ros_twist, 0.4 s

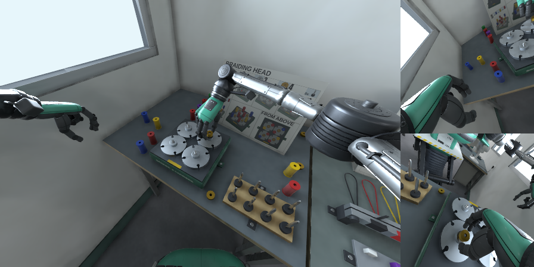R 535 -25 92, 0 1 -100, -72 70 1, 34, tips 15 22 124, 24 71 125, 6 72 126, -10 40 66, -22 39 59. L 467 389 156, 0 0 -100, -97 26 0, 38, tips 15 -20 124, 24 -73 125, 6 -73 126, -10 -40 66, -21 -39 60. Base. Head 1 36. Camera 156 2 468, 71 1 -71, 2 -100 0

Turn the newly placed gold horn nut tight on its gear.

right_twist: {linear: {x: -0.001, y: 0.000, z: 0.000}, angular: {x: 0.00, y: 0.00, z: 0.03}}
right_gripper: {position: 0.034}
right_thumb: {thumb_x: 0.000, thumb_y: 0.000, thumb_z: 0.000}
right_index: {index_x: 0.000, index_y: 0.000, index_z: 0.000}
right_middle: {middle_x: 0.000, middle_y: 0.000, middle_z: 0.000}
right_ring: {ring_x: 0.000, ring_y: 0.000, ring_z: 0.000}
right_little: {little_x: 0.000, little_y: 0.000, little_z: 0.000}
left_twist: {linear: {x: 0.000, y: 0.000, z: 0.000}, angular: {x: 0.00, y: 0.00, z: 0.00}}
left_gripper: {position: 0.038}
left_thumb: {thumb_x: 0.000, thumb_y: 0.000, thumb_z: 0.000}
left_index: {index_x: 0.000, index_y: 0.000, index_z: 0.000}
left_middle: {middle_x: 0.000, middle_y: 0.000, middle_z: 0.000}
left_ring: {ring_x: 0.000, ring_y: 0.000, ring_z: 0.000}
left_little: {little_x: 0.000, little_y: 0.000, little_z: 0.000}
cmd_vel: {linear: {x: 0.000, y: 0.000}, angular: {z: 0.000}}
head: {pan: 0.00, tilt: 0.00}
